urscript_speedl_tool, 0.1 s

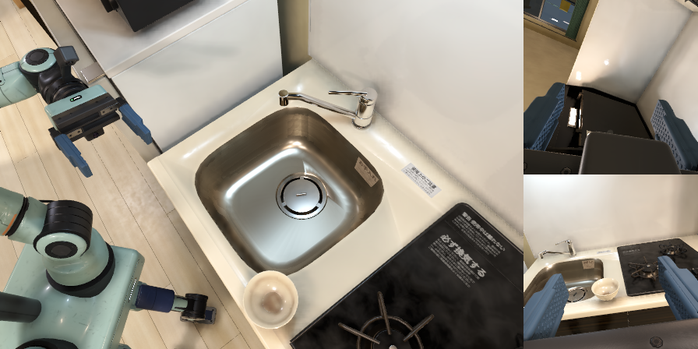R -350 468 -153, 83 7 55, 55 -5 -83, 94. L -277 436 285, 68 7 -73, 69 25 67, 94. Camera 1667, -10 88 46, 99 11 0

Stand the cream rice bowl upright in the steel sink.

speedl(in_tool([-0.001, -0.002, 0.000, 0.01, 0.00, 0.00]), a=5) # right
rq_move(0) # right
speedl(in_tool([0.001, 0.000, 0.000, 0.00, 0.00, 0.00]), a=5) # left
rq_move(0) # left
